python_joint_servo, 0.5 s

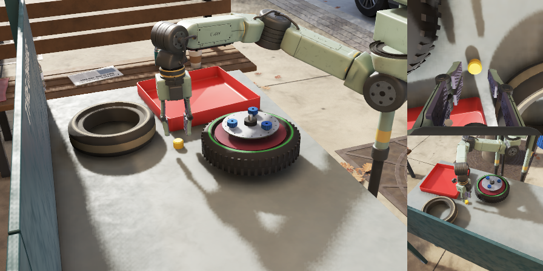R joints 57 106 -83 82 -74 99 124, 774 -134 939, -1 0 -100, 99 -11 -1, 42. Torso joints 599. Camera 1036 962 1547, -25 -83 -49, -95 31 -4
arm.servo_j([0.988, 1.857, -1.457, 1.432, -1.295, 1.721, 2.165])
arm.gripper.move(0.042)
torso.move(0.599)

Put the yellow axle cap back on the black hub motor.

arm.servo_j([0.996, 1.832, -1.478, 1.460, -1.316, 1.691, 2.168])
